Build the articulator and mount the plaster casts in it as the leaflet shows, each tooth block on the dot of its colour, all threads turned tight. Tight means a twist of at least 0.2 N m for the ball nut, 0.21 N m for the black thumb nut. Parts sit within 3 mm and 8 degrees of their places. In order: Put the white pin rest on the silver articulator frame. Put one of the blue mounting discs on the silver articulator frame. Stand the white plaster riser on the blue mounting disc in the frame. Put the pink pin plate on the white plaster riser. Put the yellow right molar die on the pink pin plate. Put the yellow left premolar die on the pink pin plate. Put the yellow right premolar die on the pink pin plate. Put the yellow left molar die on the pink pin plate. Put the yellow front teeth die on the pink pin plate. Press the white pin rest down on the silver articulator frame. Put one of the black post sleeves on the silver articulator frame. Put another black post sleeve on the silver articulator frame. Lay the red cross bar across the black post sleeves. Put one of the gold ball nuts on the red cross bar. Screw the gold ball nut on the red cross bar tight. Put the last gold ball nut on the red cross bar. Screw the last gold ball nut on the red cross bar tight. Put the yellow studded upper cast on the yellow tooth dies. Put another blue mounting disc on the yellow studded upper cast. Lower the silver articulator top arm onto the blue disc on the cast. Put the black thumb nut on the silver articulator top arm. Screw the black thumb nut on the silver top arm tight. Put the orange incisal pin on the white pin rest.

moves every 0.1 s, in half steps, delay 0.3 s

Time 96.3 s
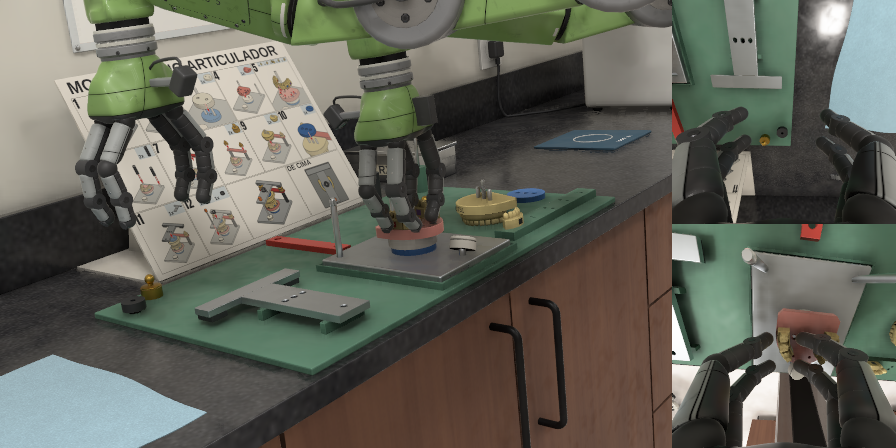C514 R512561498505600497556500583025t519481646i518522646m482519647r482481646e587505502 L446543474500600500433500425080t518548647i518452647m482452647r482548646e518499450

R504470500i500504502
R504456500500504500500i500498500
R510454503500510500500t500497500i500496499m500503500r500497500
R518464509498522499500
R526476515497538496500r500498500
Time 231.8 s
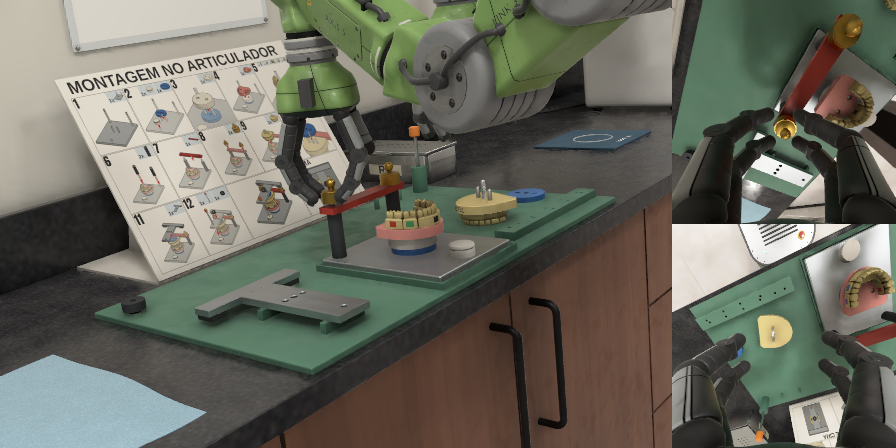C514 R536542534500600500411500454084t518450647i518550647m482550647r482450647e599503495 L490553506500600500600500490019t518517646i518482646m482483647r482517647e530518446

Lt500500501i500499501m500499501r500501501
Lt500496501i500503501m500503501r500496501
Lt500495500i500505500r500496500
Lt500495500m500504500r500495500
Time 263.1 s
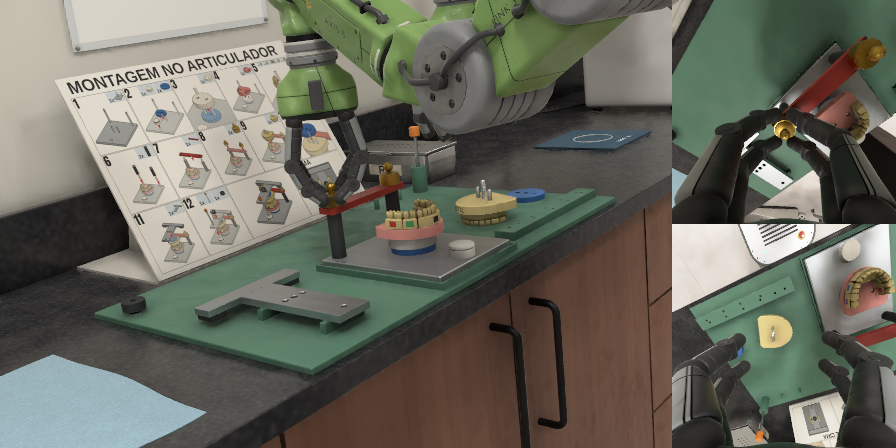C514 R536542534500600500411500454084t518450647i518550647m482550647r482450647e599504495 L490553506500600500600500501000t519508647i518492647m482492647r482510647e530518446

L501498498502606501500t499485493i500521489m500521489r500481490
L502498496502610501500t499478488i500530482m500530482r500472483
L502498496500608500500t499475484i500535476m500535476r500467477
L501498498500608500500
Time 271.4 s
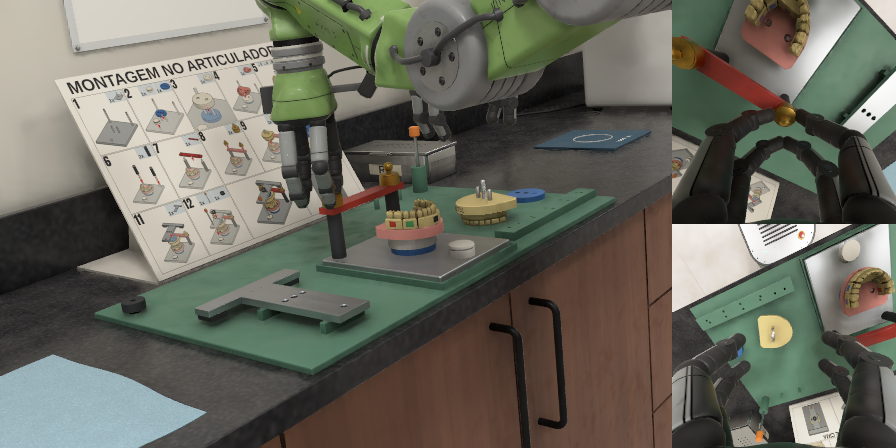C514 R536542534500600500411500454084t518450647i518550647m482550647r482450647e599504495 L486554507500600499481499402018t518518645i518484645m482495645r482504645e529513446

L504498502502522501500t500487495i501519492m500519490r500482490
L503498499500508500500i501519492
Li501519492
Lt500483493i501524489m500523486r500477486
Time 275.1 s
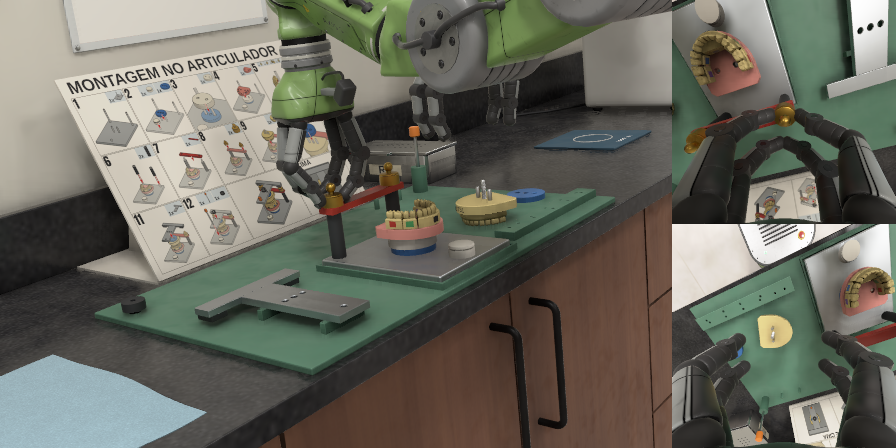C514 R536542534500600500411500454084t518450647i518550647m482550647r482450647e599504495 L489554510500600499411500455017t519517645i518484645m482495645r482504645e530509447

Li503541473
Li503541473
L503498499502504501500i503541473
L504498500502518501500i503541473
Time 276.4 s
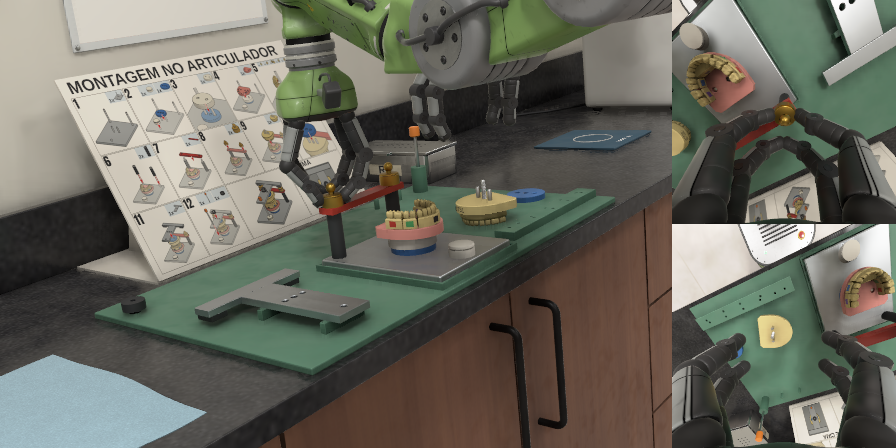C514 R536542534500600500411500454084t518450647i518550647m482550647r482450647e599504495 L490554511500600500403500477017t519517645i518484645m482495645r482504645e530508447

L503498499500510500500i504541473
Li504541473
Li504541474
L503498499500504500500t498471484i505541473
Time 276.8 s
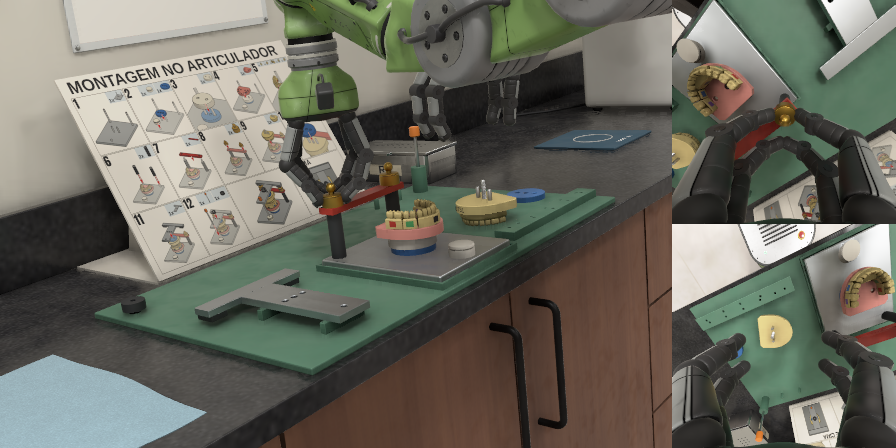C514 R536542534500600500411500454084t518450647i518550647m482550647r482450647e599504495 L490554511500600500401500490017t519517645i518484645m482495645r482504645e531508447

L505498498500518500500i505541473
L505498498500530500500i505541473
L505498498500524500500i505541473
Li505541473
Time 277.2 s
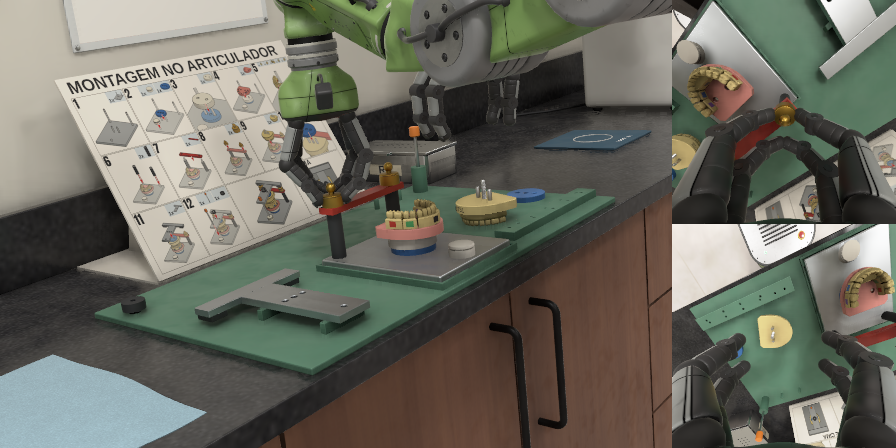C514 R536542534500600500411500454084t518450647i518550647m482550647r482450647e599504495 L490554511500600500400500492017t519517645i518484645m482495645r482504645e531508447

Li505541473
Li505541473
L503498499500504500500i505541473
L505498498500518500500i505541473
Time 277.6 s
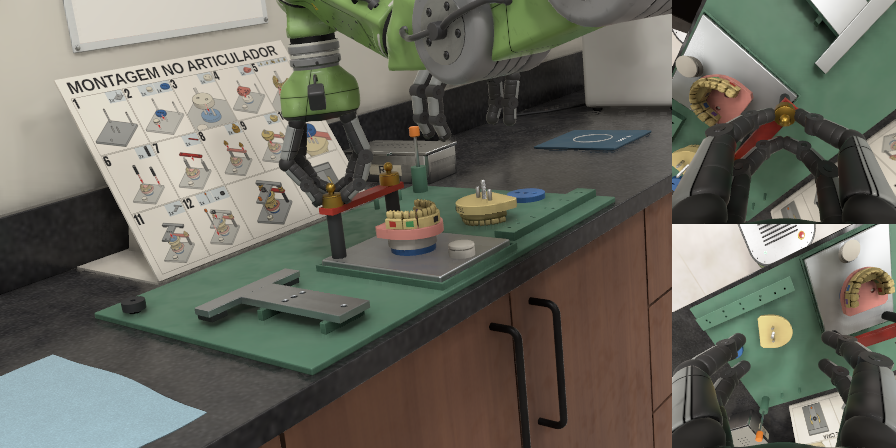C514 R536542534500600500411500454084t518450647i518550647m482550647r482450647e599504495 L491554511500600500400500504018t519517645i518484645m482495645r482504645e531508447

L505498498500530500500i505541473
L505498498500524500500i505541473
Li505541473
Li505541474
Li505541474
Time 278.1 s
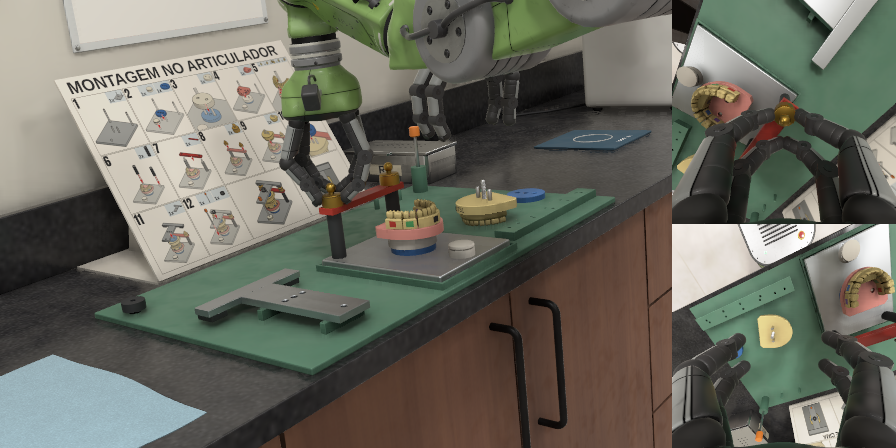C514 R536542534500600500411500454084t518450647i518550647m482550647r482450647e599504495 L492554511500600500401500516018t519517645i518483645m482495645r482504645e531507446

Lt499477489i503533482m500531479r500469479
Lt500492497i502512495m500512494r500488494
Lt500501500i500500501m500499500r500501500
Lt500501500i500499500
Lt499501500i500499500m500499500r500501500
Lt500501499i500498499m500499499r500501499
Lt500505500i500495500m500493500r500507500
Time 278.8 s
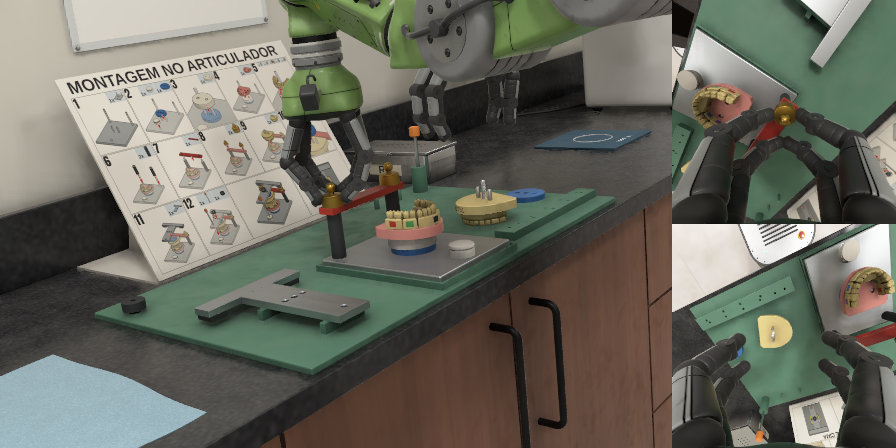C514 R537542534500600500411500454084t518450647i518550647m482550647r482450647e599504495 L492554511500600500402500518021t519519646i518482646m482493646r482506645e531507446

Lt500510500i500490500m500485500r500516500
Li500492501m500484501r500516501
Lt499503501i500497501m500488501r500512501
Lt499498501i500501501r500506501
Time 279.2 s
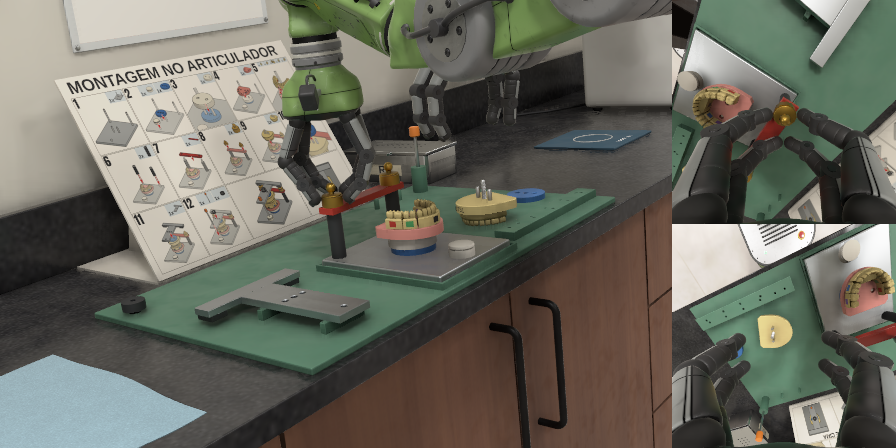C514 R536542534500600500411500454084t518450647i518550647m482550647r482450647e599504495 L492554511500600500402500518028t519523646i518478646m482490645r482510645e531507446

Lt500496501r500503501
Lt500497500m500498500
hold
Lm500498501
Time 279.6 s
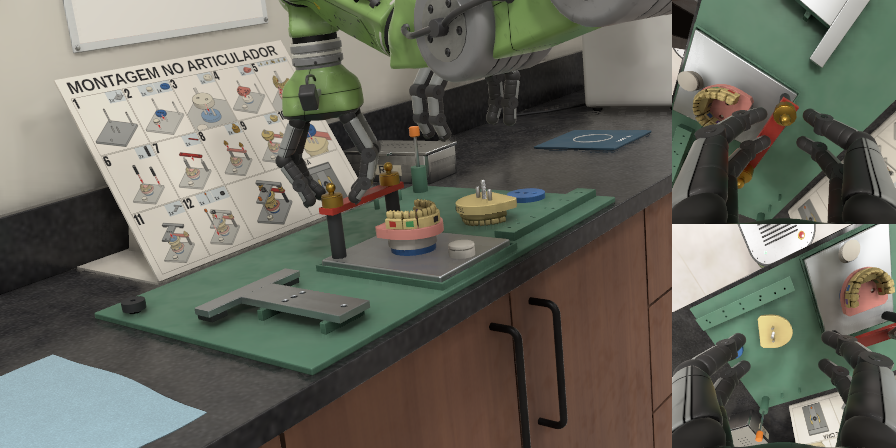C514 R537542534500600500411500454084t518450647i518550647m482550647r482450647e599504495 L492554511500600500402500518037t518527647i518474647m482476646r482524646e531507446

R501500498 L501496498m500498501
R504512502 L501482498
R506526505 L502466496
R510546512 L500450491500498500500m500500499e496470503
R512562517 L495444484500492500500t500503500i500498500m500498500r500503500e496464496
R514564516 L485450463500482500500t500508500i500492500m500492500r500509500
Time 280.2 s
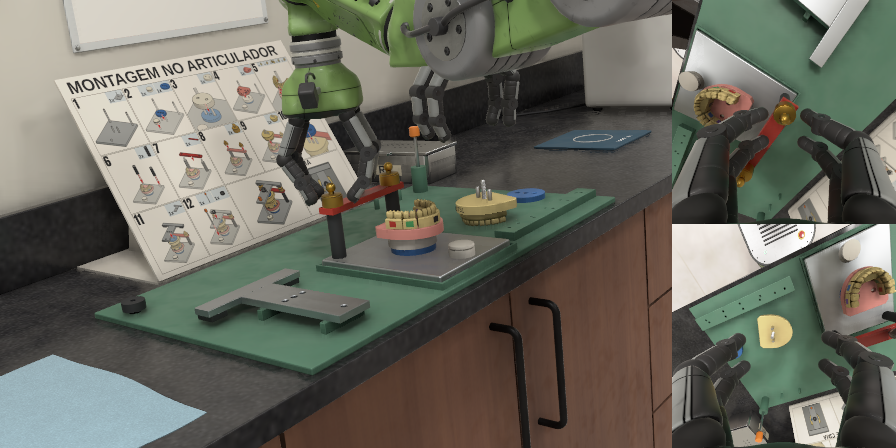C514 R537544535500600500411500454084t518450647i518550647m482550647r482450647e599506495 L492552511500600500402500518035t518525646i518474647m482474647r482525647e531505447

R513554515 L477462444500472500500t500509500i500491500m500491500r500510500
R509536509 L473476437500466500500e497486470
R504524504 L472486435498464499500
R504512502 L468496421498460499500
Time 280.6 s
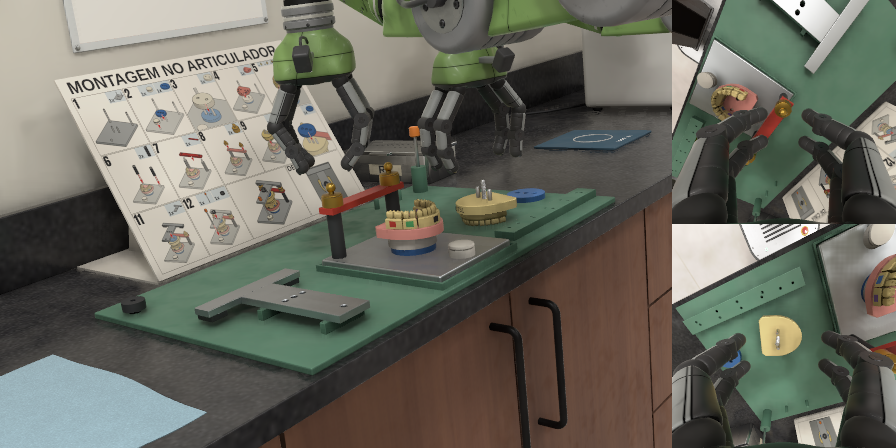C514 R539557539500600499411500454084t518450647i518550647m482550647r482450647e601513496 L489542506500600500400500509044t518530647i518470647m482470647r482530647e531500443

L461502409498452499500
L458504401498448499500
L457506398498446499500
L457508398498446499500
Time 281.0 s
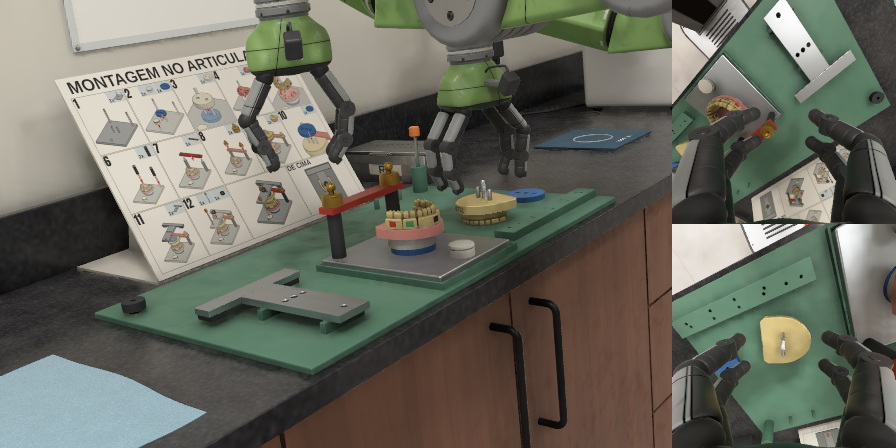C514 R540561540500600500411500454084t518450647i518550647m482550647r482450647e601514496 L483539491500600500402500481053t518535646i518466647m482465647r482535647e531500434

L457508403497448501500
L462506414497454501500
L470504431499462502500
L480504450500474500500
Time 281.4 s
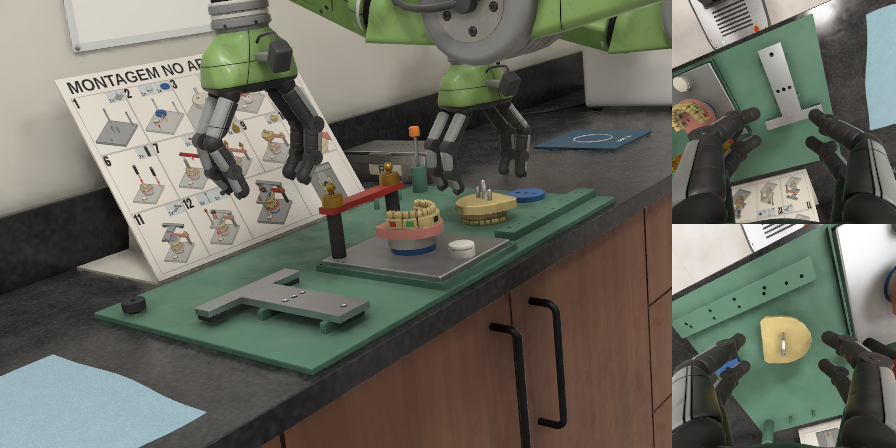C514 R540561540500600500411500454084t518450647i518550647m482550647r482450647e601514496 L473541470500600500416501445053t518535646i518465647m482465647r482535647e531503425

L489502468498484499500
Re499502502 L496500485497492501500e499492497
L500498496
hold
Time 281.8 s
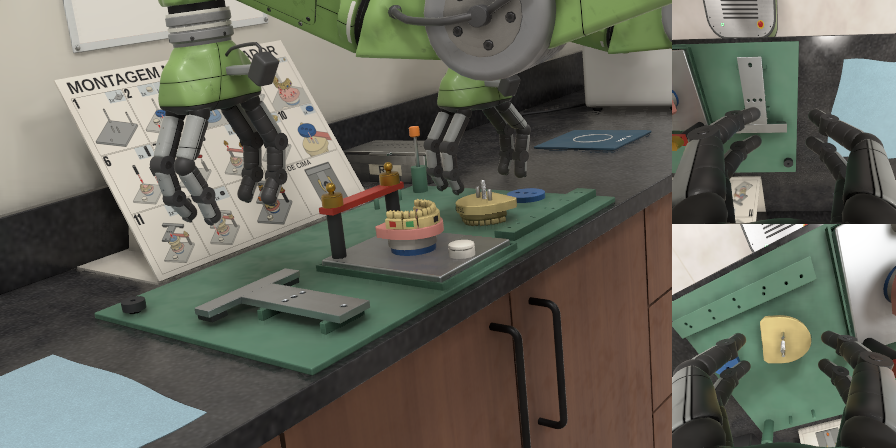C514 R540561540500600500411500454084t518450647i518550647m482550647r482450647e601514496 L467542458500600501431501427053t518535646i518465647m482465647r482535647e531504422

hold
hold
hold
R501498498
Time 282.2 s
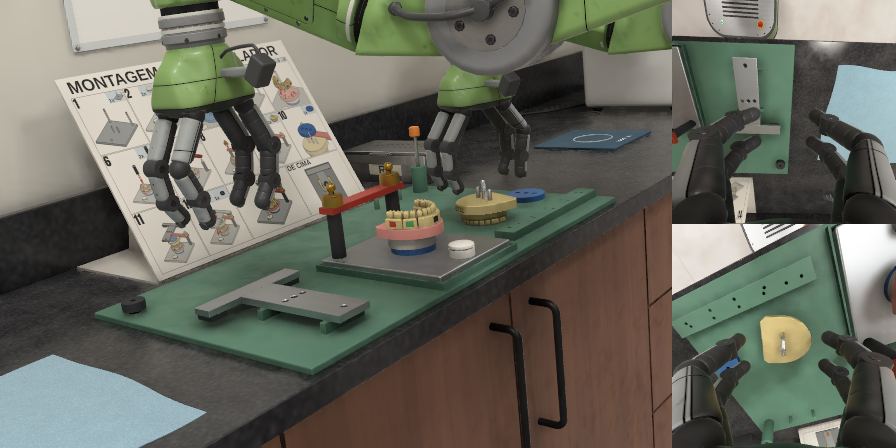C514 R540561540500600500411500454084t518450647i518550647m482550647r482450647e601515496 L466542456500600500434500425053t518535646i518465647m482465647r482535647e531503421

hold
R501498498
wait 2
R502512496e500518500
R502524496e501522498
R502530496
R501526498
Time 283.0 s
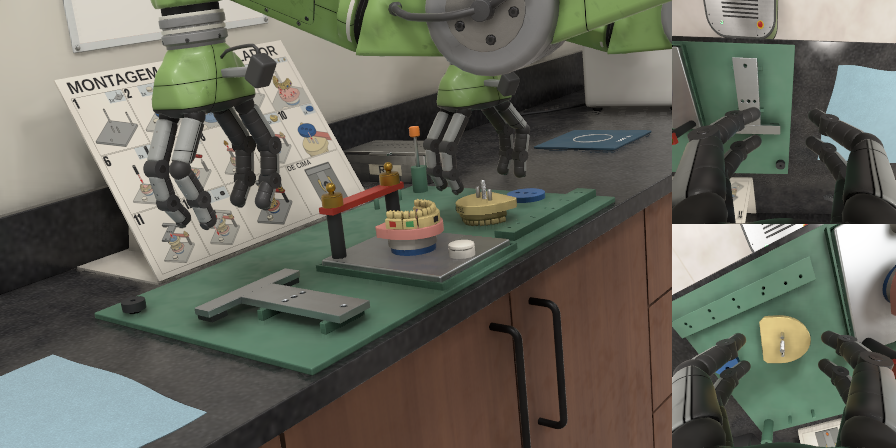C514 R539561540500600500411500454084t518450647i518550647m482550647r482450647e601515496 L467542456500600500434500425053t518535646i518465647m482465647r482535647e531503421

R502526501
R502522501501500503500
R503512499
hold
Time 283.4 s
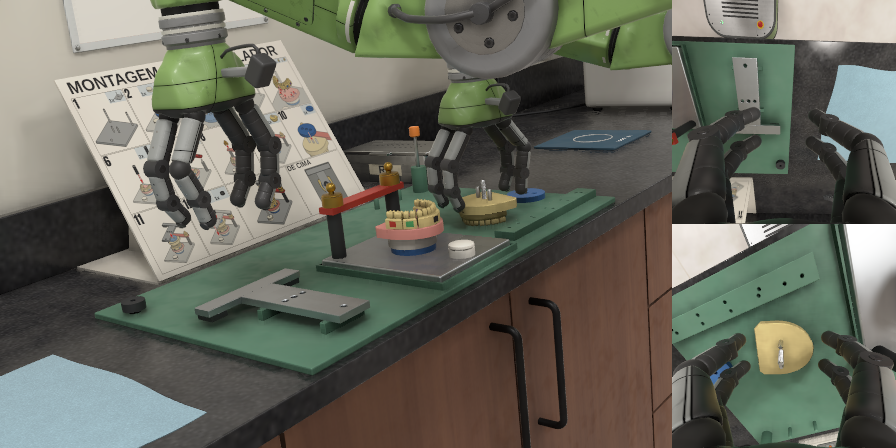C514 R539567539500600500411500454084t518450647i518550647m482550647r482450647e601518495 L466542456500600500434500425053t518535646i518465647m482465647r482535647e531504421

hold
Rt500504500i500498500m500497500r500503500
Rt500507500i500495500m500495500r500505500
Rt500506500
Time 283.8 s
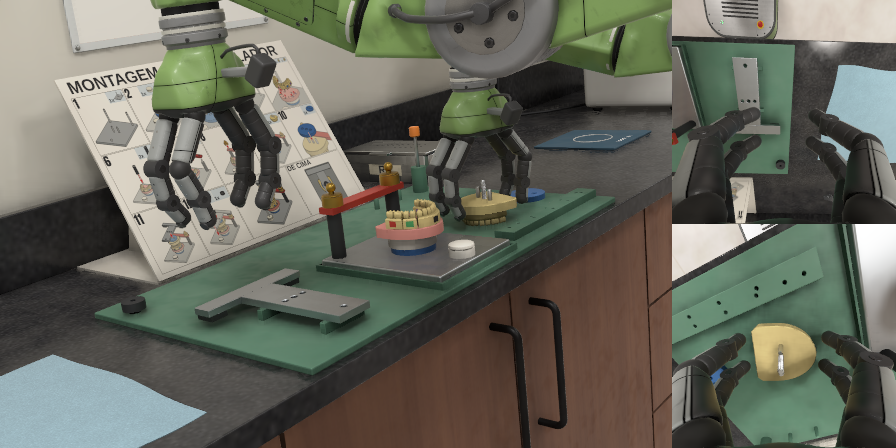C514 R539570539499600500411499454084t518450647i518550647m482550647r482450647e602520495 L467542456500600500434500425053t518535646i518465647m482465647r482535647e531504421

Rt500503500i500495500m500495500r500505500
Ri500495500m500495500r500505500
Ri500495500m500495500r500505500
Rt500504500i500495500m500495500r500505500
Rt500505500i500495500m500495500r500505500
